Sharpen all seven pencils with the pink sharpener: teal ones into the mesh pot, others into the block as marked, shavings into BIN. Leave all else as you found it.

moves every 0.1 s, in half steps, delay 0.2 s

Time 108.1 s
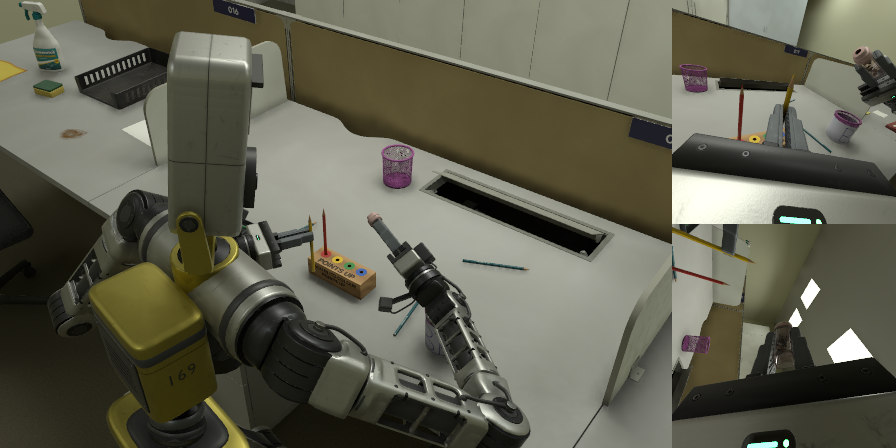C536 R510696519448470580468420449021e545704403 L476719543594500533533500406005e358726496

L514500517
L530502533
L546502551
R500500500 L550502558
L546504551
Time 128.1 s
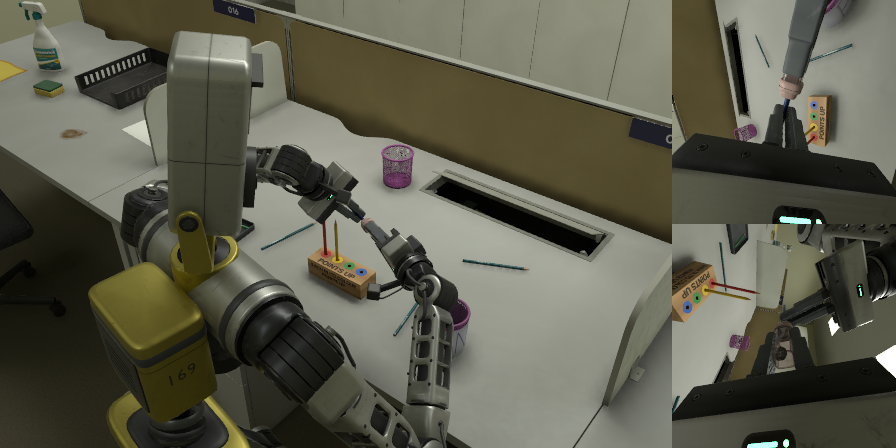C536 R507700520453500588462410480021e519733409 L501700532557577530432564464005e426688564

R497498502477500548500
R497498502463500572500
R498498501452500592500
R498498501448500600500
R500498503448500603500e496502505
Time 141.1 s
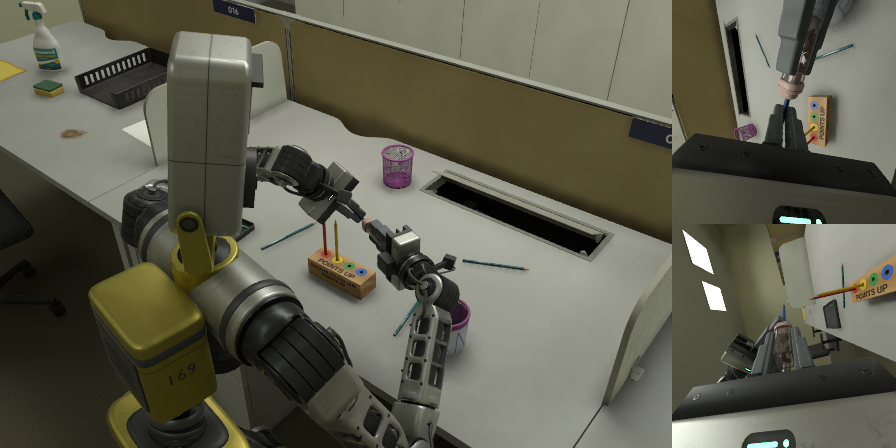C536 R508699521453500588491599495021e514736413 L502700532557576531433564464005e426687564

R498500504448500603500
R498500504448500603500
R498502504446502604500e487506509
R498502504448502603500
R498500504450500599500
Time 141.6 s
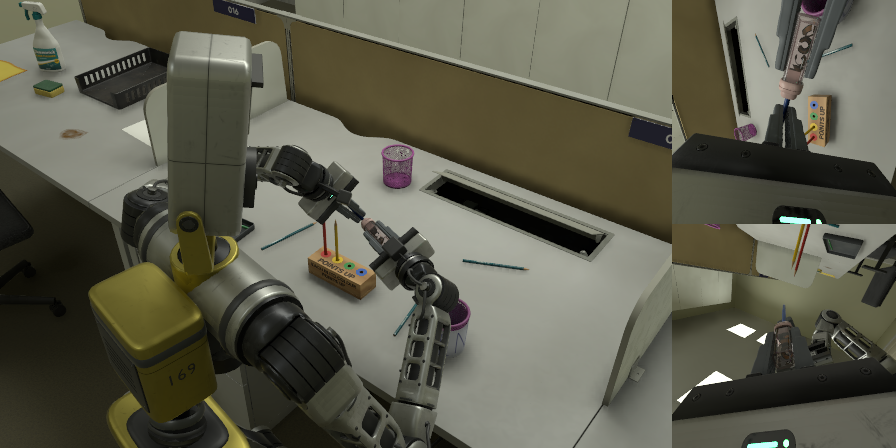C536 R507700520453500588419538456021e512736413 L502700532556577531432564464005e426687564

R498500504458500583500
R498500504472502554500
R500500500500500500500
R502500496528500446500
R505500497543502416500
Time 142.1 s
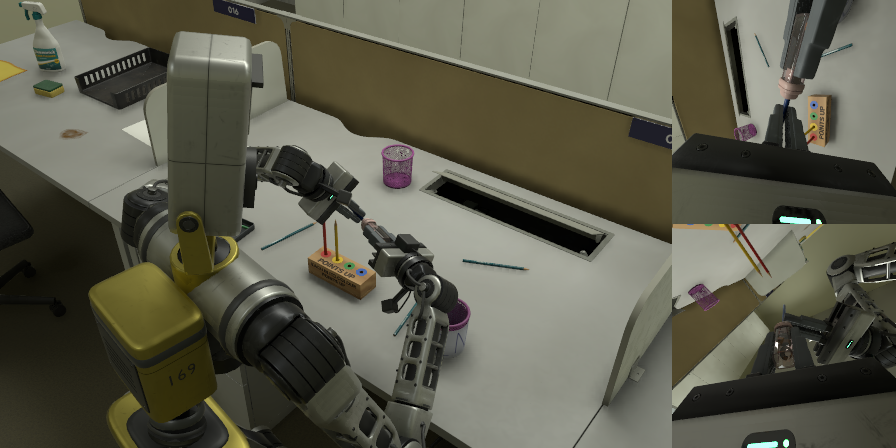C536 R507700520453500588417464456021e510737414 L502700532556577531432564464005e426687564

R505500497551500403500e502500496
R503500498552500397500
R503500500554502396500
R503498500554502396500
R503500500552500397500e503498500
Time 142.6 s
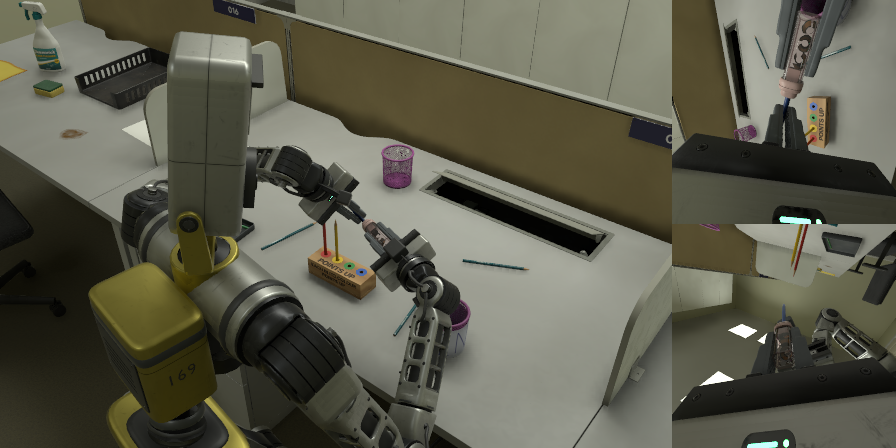C536 R508700519453500588427556461021e512737413 L502700531557577530432564464005e426687564

R503498500554500396500
R501498502554502396500
R501498502554502396500
R502498499554500396500
R502498499554500396500e500500500
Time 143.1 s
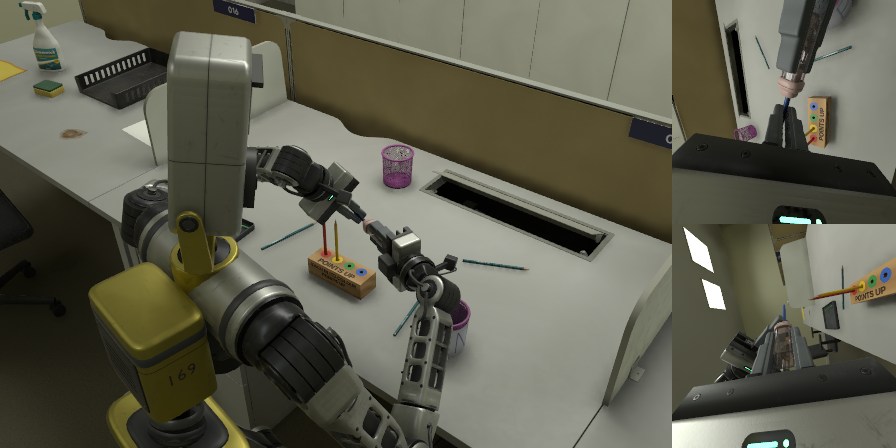C536 R508699519453500588513599506021e513736412 L502700531557576530433564464005e426687564

R500498500555502398500
R500498500555502398500
R500498500552500397500
R500500500552500397500
R500500500554500396500e497502500
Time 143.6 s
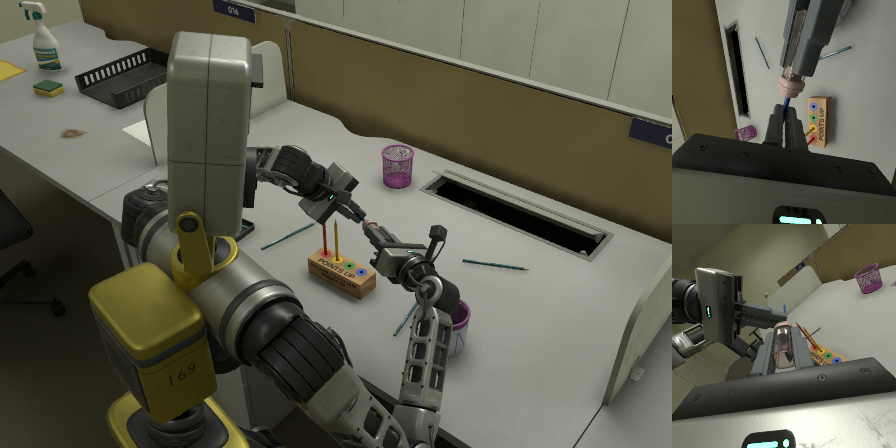C536 R508699519453500588584531544021e514736411 L502700531557576530432565464005e426687564

R500500500554500396500
R500500500554500396500
R500500500554500396500
R498500501554500396500
R498500504554500396500e495502503
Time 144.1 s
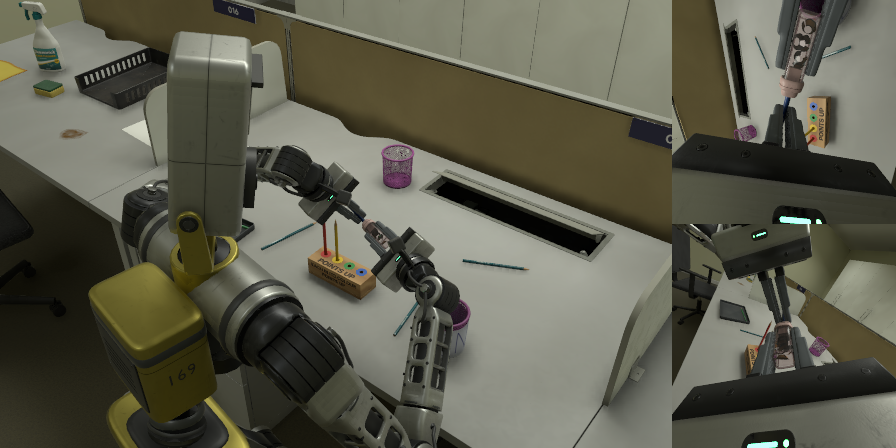C536 R508699519453500588561428532021e515735411 L502700531557577530432564464005e426687564

R497500507554500399500
R496502508548500408500
R497502507541500422500
R496500505525500453500
hold
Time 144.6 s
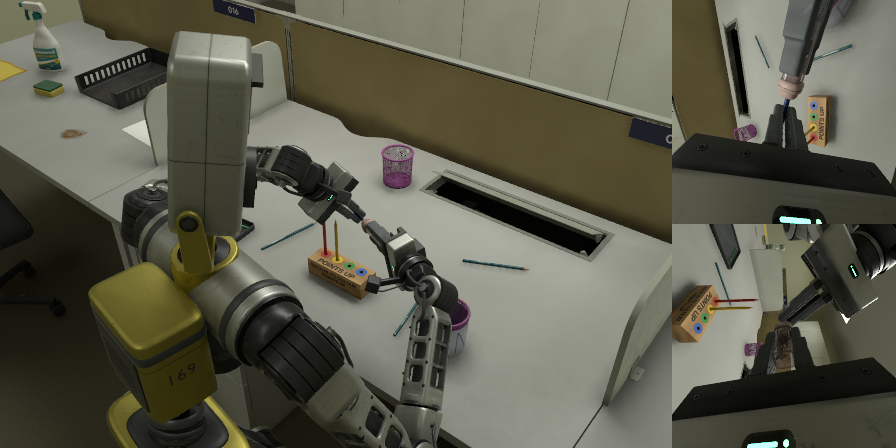C536 R507700520453500588475404487021e515735411 L502700532557577530432564464005e426687564

hold
hold
R498500504489500522500
R498498504476500546500
R498498504463500572500e495504506
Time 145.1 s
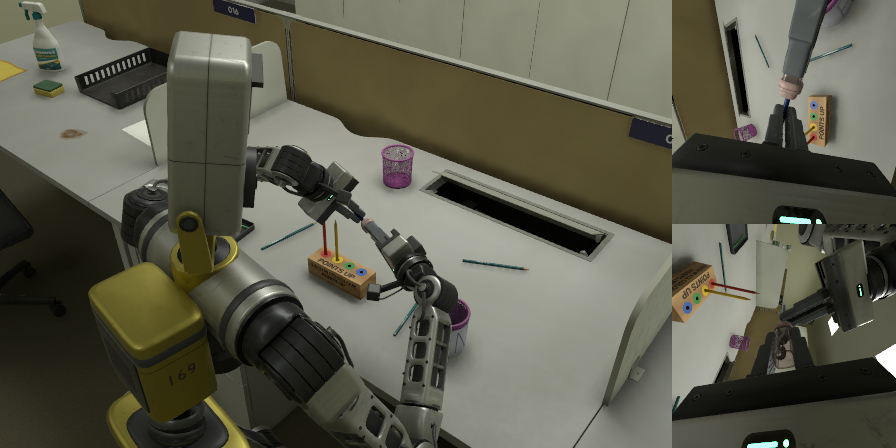C536 R507700520453500588464409481021e515735411 L502700532557577531432564464005e426687564

R498498504452500592500
R498498504448502600500
R498498504448502603500
R498498504448500603500e490504510
R498498504448500603500
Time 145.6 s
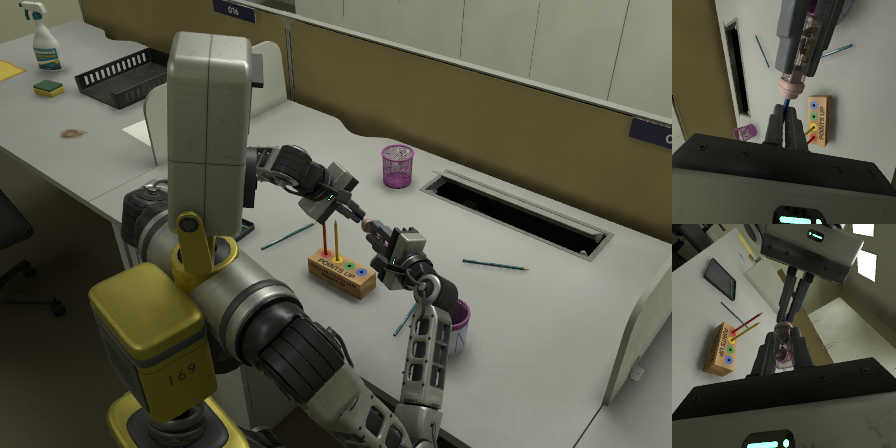C536 R507699520453501589538410521021e515735411 L502700532557577530432564464005e426687564

R499498506448502603500
R499498506448502603500
R499498506448502603500
R501498504448502603500e490506510
R501500504449502604500
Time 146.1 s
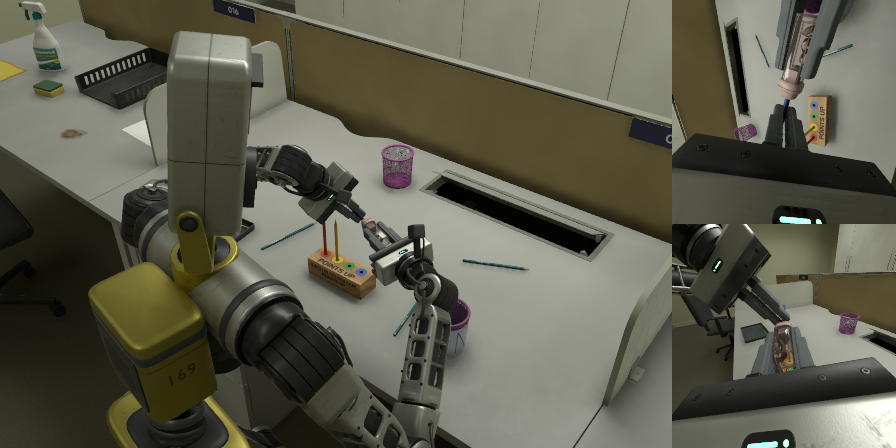C536 R507699520453501588588495547021e514735412 L502700532557577531433564464005e426687564

R499500506449502604500
R501500504448500603500
R501500504448500603500
R501500504448502603500e489504508
R499500506448502603500
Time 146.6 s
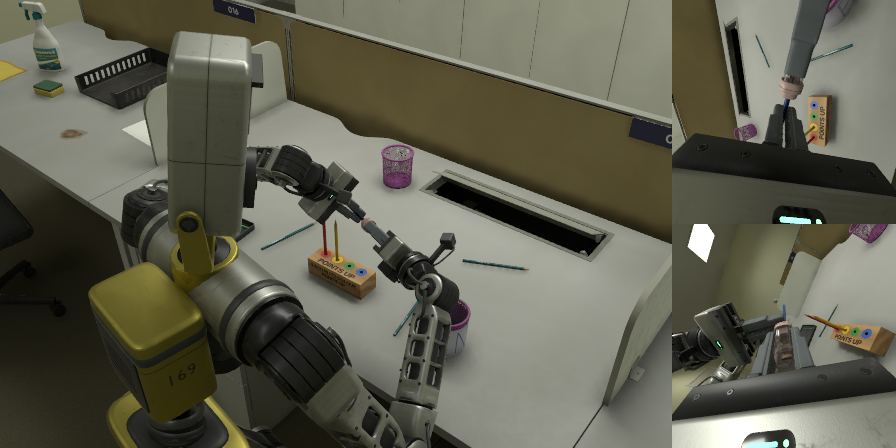C536 R508699520453500588545586524021e513736414 L502700532557576531433564464005e426687564

R498502504448502603500
R498502504448502603500
R500502503448502603500e488506511
R498500504448500603500
R498500504448500603500
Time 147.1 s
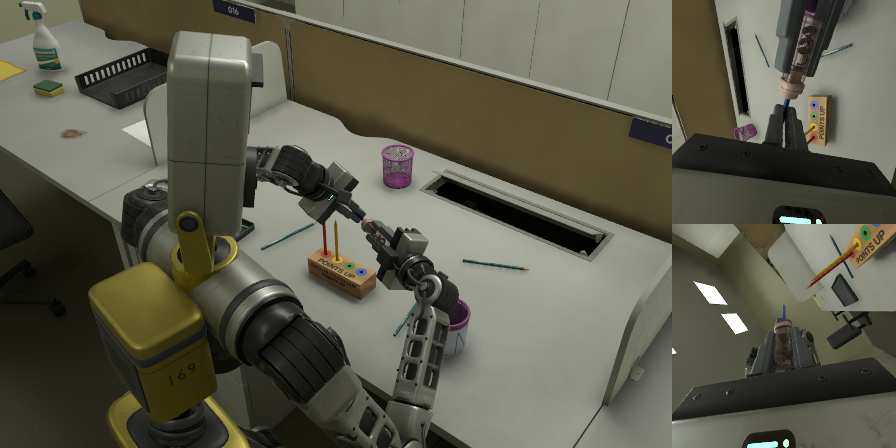C536 R507700520453500588455586476021e511737415 L502700532556577531432564464005e426687564

R498500504448500603500
R498500504448502603500e485504510
R498500504448502600500
R497500502457500582500
R498500504471500560500 L500500497
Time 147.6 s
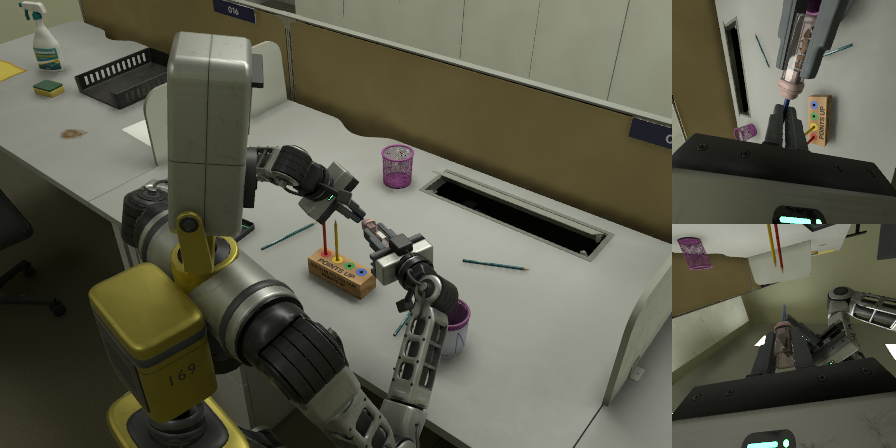C536 R507700520453500588412496453021e508738416 L502700532556577531432564464005e426687564

R498500504484500533500 L496500505
L490500514
L481500533
L476500546
L479500539
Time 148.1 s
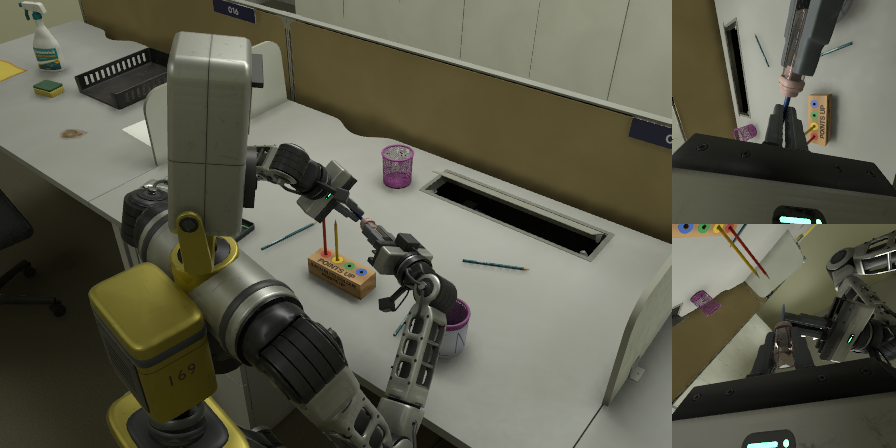C536 R507700521453500588420457458021e507739418 L500700534557577530432564464005e424687565

L488500525
L495498513
hold
L500500500
hold
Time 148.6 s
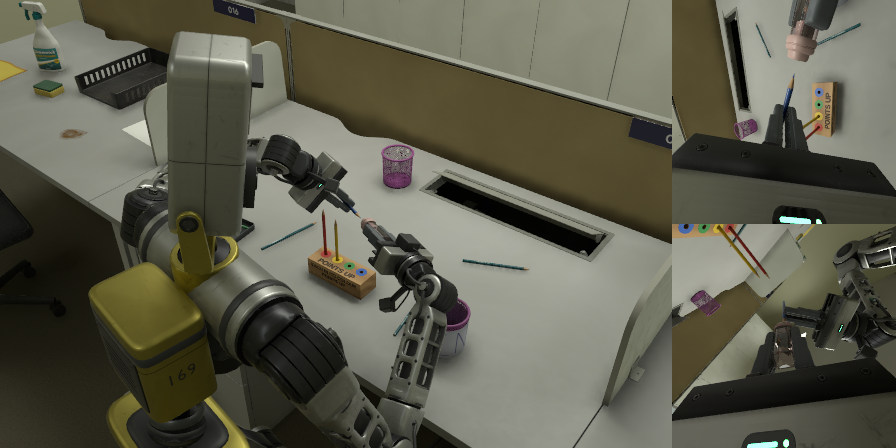C536 R507700521453500588420457458021e507739417 L496700542557577530432564464005e413686566

R500500500502500499500
R500500500506500488500
R500500500514500471500
R500500500528500446500
R500500500539500426500e503498498
R501500502545500415500
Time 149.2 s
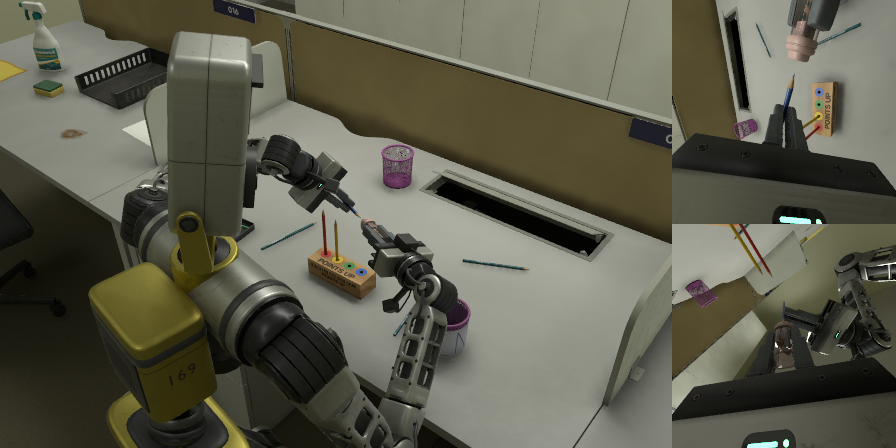C536 R507700521453500588415474455021e507739417 L496700542557577530432564464005e413686566

R501500502546500409500
R502500499548502408500
R500500500548500408500e504498495
R500500500548500408500
R500498500548500408500
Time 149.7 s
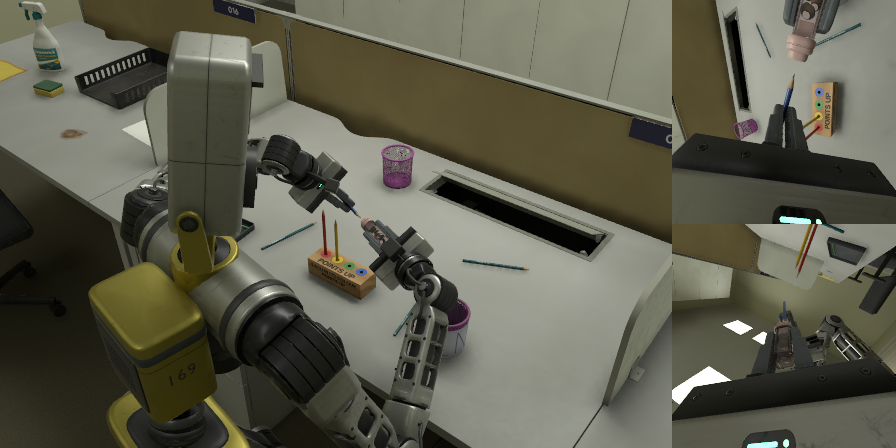C536 R507700521453500589431563464021e509738416 L496700542557577530432564464005e413686566

R500500500548500408500
R500500500548500408500
R500500500548500408500e503500498
R500498500549500407500
R500498500549500407500
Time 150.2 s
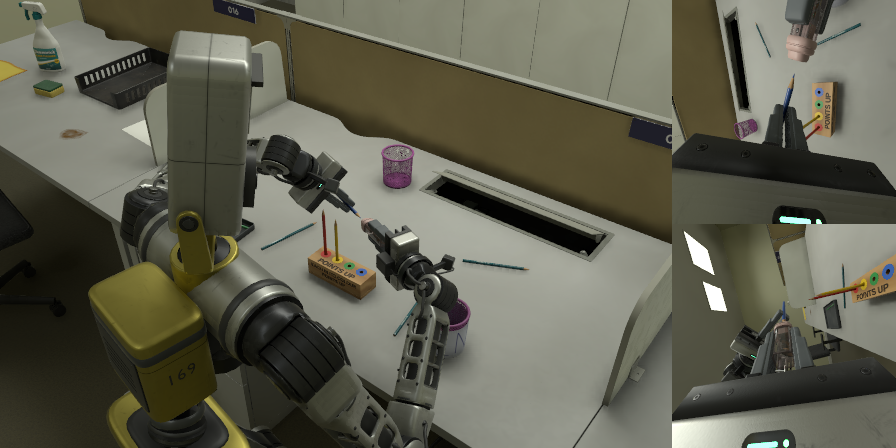C536 R507700521453500588509599505021e511737414 L496700542557577530432564464005e413686566

R500500500548500408500
R500500500548500408500
R500500500548500408500e500500497
R499500498548500408500
R499500498549500407500
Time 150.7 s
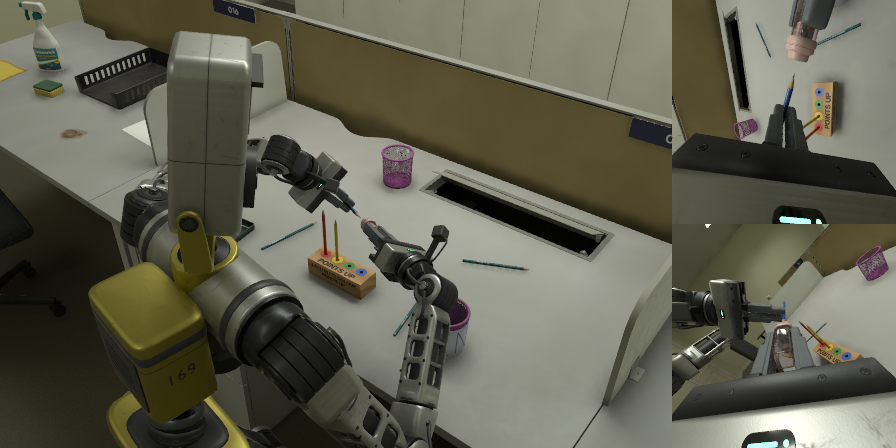C536 R507699521453500588579545542021e513736413 L496700542557577530432564464005e413686566

R500500500549500407500
R500500500548500408500
R500500500548502408500
R500500500548500408500e500502500
R499500498547500406500
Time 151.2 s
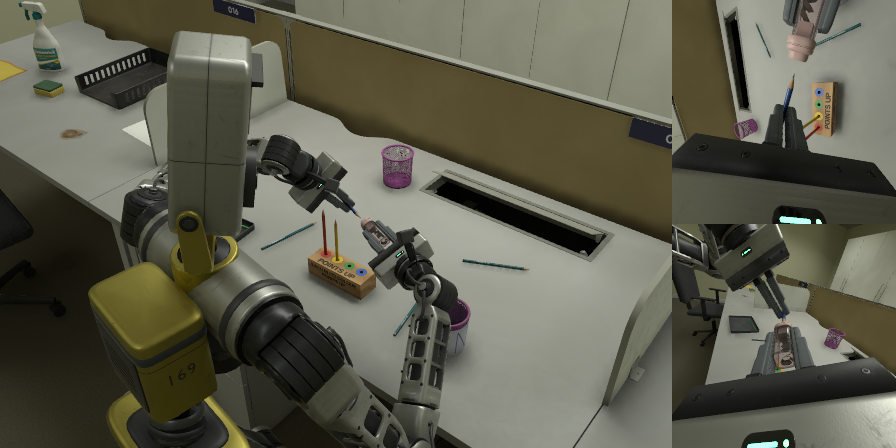C536 R507699521453500588576449540021e514735412 L496700542557577530432564464005e413686566

R500500500547500406500
R500500500548500408500 L504498495
R500502500547500411500 L508500490
R500502500541500422500 L512500482
R500500500531500439500e497502502 L515500472
